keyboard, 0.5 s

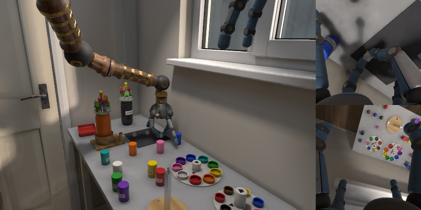R 232 1 425, 0 100 0, -14 0 99, 195, tips 0 -110 179, 109 0 179, 0 109 179, -109 0 179. L 20 494 1053, 0 100 0, -82 0 -57, 13, tips 0 17 178, 130 0 170, 1 -16 179, -130 0 170. Base. Camera 528, 0 30 95, 100 -1 0

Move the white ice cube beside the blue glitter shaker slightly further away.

L> a10 r1 w10 e2 x13 index -3 0 2 ring 7 0 4
